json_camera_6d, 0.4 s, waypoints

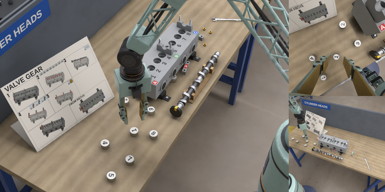R -43 78 1721, 0 67 74, 96 -22 20, 56. Camera 1438, 0 -67 -74
{"arm": {"position": [-0.043, 0.078, 1.721], "rotation": [-0.295, -0.709, 0.640, 0.955, -0.220, 0.197], "gripper": 0.056}}

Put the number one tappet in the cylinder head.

{"arm": {"position": [-0.045, 0.116, 1.759], "rotation": [-0.295, -0.709, 0.640, 0.955, -0.220, 0.197], "gripper": 0.056}}
